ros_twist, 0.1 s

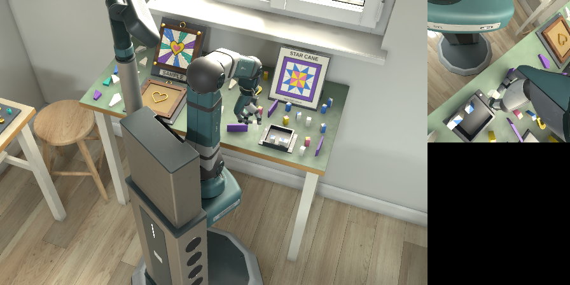R 359 80 864, 36 -48 -80, -48 64 -60, 1, tips 20 34 123, 18 59 109, 6 40 64. Base. Camera -520 -737 2108, 42 51 -75, 76 -64 0

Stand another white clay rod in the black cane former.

twist: {linear: {x: 0.050, y: -0.129, z: -0.006}, angular: {x: 0.00, y: 0.01, z: -0.34}}
gripper: {position: 0.000}
thumb: {thumb_x: 0.000, thumb_y: 0.000, thumb_z: 0.000}
index: {index_x: 0.000, index_y: 0.000, index_z: 0.000}
middle: {middle_x: 0.000, middle_y: 0.000, middle_z: 0.000}
cmd_vel: {linear: {x: 0.000, y: 0.000}, angular: {z: 0.00}}
